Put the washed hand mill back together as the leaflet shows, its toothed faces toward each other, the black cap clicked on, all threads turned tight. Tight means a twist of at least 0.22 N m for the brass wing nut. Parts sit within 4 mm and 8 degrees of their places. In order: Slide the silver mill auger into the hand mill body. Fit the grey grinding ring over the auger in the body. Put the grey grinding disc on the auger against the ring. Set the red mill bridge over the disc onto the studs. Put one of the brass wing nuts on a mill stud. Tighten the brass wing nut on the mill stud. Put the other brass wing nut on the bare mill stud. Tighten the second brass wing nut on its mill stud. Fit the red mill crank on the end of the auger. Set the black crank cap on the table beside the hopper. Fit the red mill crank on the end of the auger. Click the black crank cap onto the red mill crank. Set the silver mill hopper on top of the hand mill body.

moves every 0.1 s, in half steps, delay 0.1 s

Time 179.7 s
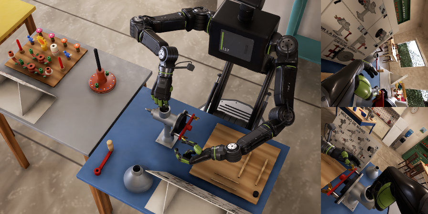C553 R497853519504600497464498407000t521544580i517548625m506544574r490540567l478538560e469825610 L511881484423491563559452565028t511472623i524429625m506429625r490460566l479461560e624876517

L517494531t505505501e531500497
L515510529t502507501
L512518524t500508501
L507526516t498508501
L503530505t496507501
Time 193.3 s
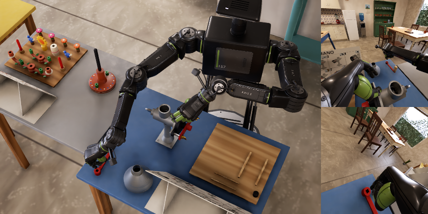C553 R417904475495600500401496488000t521544580i517548625m506544574r490540567l478538560e466848552 L507852506446579529553504585034t515477624i524429625m506429625r490460566l479461560e622825502

hold
Rt500500502i499502501
Rt499500513i499515504m500500509
Rt497485535i500536504m499507529
Rt495458541i504548500m499534546
Rt495447528i506538498m500555539l501501500
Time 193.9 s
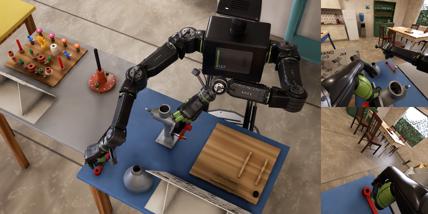C553 R417904475495600500401496488006t519538606i517572629m505546595r490540567l478538560e465848552 L507852506446579529552504585034t515477624i524429625m506429625r490460566l479461560e622825502

Rt497463509i506520497m501549520
Rt499481498i504514496m501531503
Rt500493498m501514500
hold
Rt500497499m500502500
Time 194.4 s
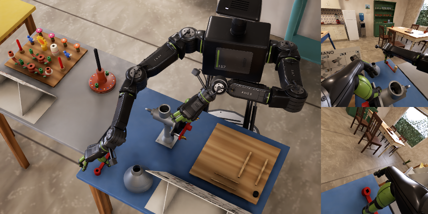C553 R417904475495600500401496488096t515489623i523602625m506606626r490540567l479539560e465848552 L507852506446579529552504585034t515477624i524429625m506429625r490460566l479461560e622825502

Ri500504499
hold
hold
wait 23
Rt500513502i500490501m500493500
Rt500518502i500485501m500488500
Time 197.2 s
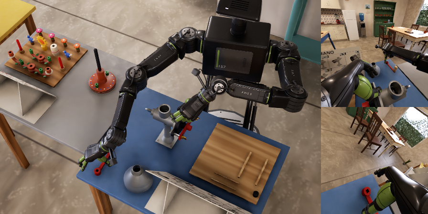C553 R417904475495600500401496488096t515488623i524606624m506606625r490540567l479539560e465848552 L507852506446579529552504585034t515477624i524429625m506429625r490460566l479461560e622825502

Ri500487500m500488500
Rt500511500i500489500m500488500
Rt499511500i500488500m500488500
Rt500506500i500495500m500488500
Rt500504500i500495500m500495500
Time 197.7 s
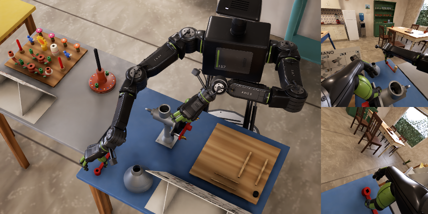C553 R417904475495600500401496488062t515509625i523585625m506588625r490540567l479539560e465848552 L507852506446579529552504585034t515477624i524429625m506429625r490460566l479461560e622825502

Rt500498500i501500500
Rt500506499i500496500m500498499r500500499l500500499
Rt500502500i500498500m500497500l500499500
Rt500507499i499495499m500495499r500500499l500500499
Rt500501500i500499500m501500500r500500501l500500501
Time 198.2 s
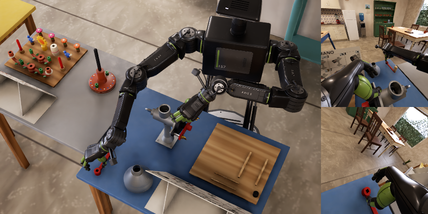C553 R417904475495600500401496488046t515517624i523578625m506579625r490540566l478539559e465848552 L507852506446579529552504585034t515477624i524429625m506429625r490460566l479461560e622825502

Rt500499500i500501500m501500500
hold
hold
Rt500499500m499500500r500500499
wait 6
R502498502
R501506504498500500500
R501518504
R501530504
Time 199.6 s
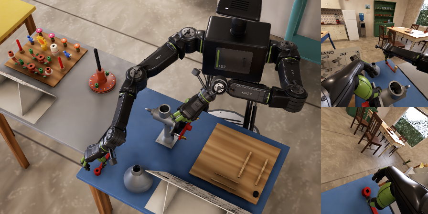C553 R417904475496600500401496488050t515515624i524579625m506579625r490540566l478539560e465848553 L507852506446579529552504585034t515477624i524429625m506429625r490460566l479461560e622825502

R502540502
R502540502
R504534503
R504522503
R503512505
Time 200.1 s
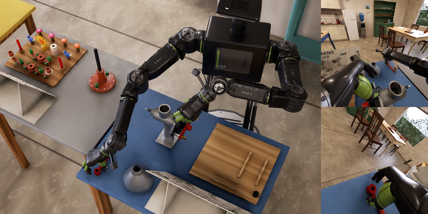C553 R417915475496600500401496488050t515515624i524579625m506579625r490540566l478539560e467853552 L507852506446579529552504585034t515477624i524429625m506429625r490460566l479461560e622825502

R502502502
hold
hold
Rt500501500i500499500m500499500
Rt500505500i500495500m500496500
hold
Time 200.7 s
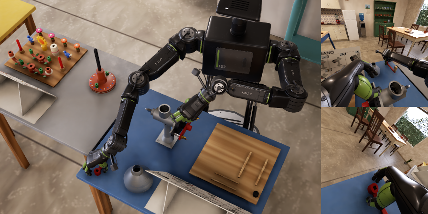C553 R417917475496600500401496488049t515515624i524579625m506579625r490540566l478539560e468854551 L507852506446579529552505585034t515477624i524429625m506429625r490460566l479461560e622825502

Rt500505500i500495500m500496500
Rt500504500i500496500m500496500
Rt500504500i500496500m500496500
Rt500504500i500496500m500496500
Rt500504500i500496500m500496500
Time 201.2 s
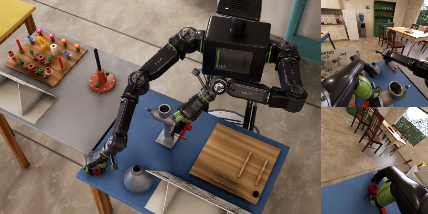C553 R417917475496600500401496488035t515522624i524571625m506572625r490540566l478539560e468854551 L507852506446579529552504585034t515477624i524429625m506429625r490460566l479461560e622825502

Rt500504500i500496500m500496500
Rt500504500i500496500m500496500
Rt500505500i500496500m500496500
Rt500505500i500496500m500496500
Rt500499500i500495500m501500500
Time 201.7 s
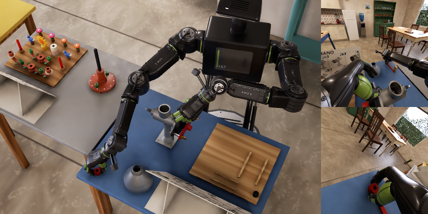C553 R417917475496600500401496488026t515526625i524566625m506567625r490540566l478539560e468854551 L507852506446579529552504585034t515477624i524429625m506429625r490460566l479461560e622825502

Rt500507498i500498499m500497499l501500499
R504498503t501518495i499493498m500492497r500500498l501500497
Rt502528490i498489496m499488495r500500497
Rr500500497l501500497
Rt503526491i498488496m500487495r500500497l501500497
Ri498487496r500500497
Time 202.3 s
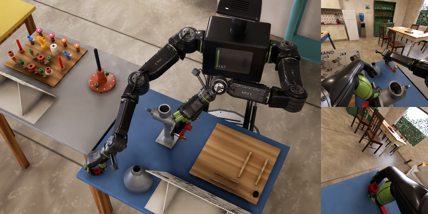C553 R417917475496600500401496488021t515529624i524564625m506566625r490540562l479539556e468854551 L507852506446579529552504585034t515477624i524429625m506429625r490460566l479461560e622825502

Rt503526491r500500497l500500498
Rt503527490r500500497l500500498
Rt503528489i498486495m499486494l500500498
R505492507494498499500t503529489r500501498l500501498
R510484514486492500500r500501498
